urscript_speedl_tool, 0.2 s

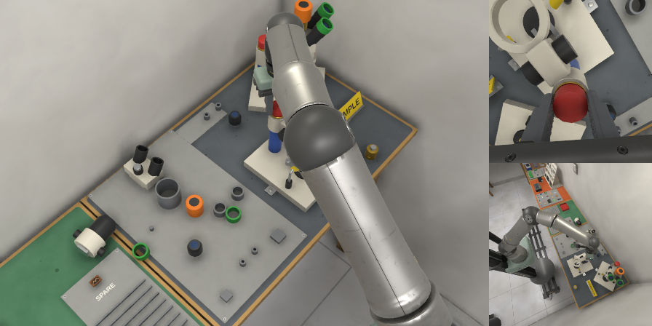R 85 941 796, 1 100 -1, -96 0 -29, 34. Base. Camera 1118, 1 83 56, 100 -1 0

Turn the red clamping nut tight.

speedl(in_tool([0.000, 0.000, 0.000, 0.00, 0.00, 0.00]), a=5)
rq_move(152)
set_base([0.000, 0.000, 0.00])
